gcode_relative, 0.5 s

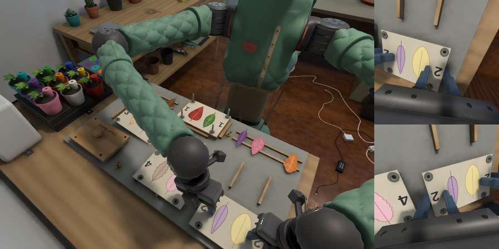R 873 7 39, 5 27 -96, 18 95 27, 34. L 900 156 40, -5 -27 -96, 18 94 -28, 34. Camera 1068 40 598, -60 -26 -75, -40 92 0

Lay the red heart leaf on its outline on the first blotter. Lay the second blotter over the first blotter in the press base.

T1 G91 G1 X-10.5 Y-5.6 Z36.1 A0.0 B0.0 C0.0 S33.1
T2 G91 G1 X-10.3 Y-6.0 Z36.3 A0.0 B0.0 C0.0 S33.1
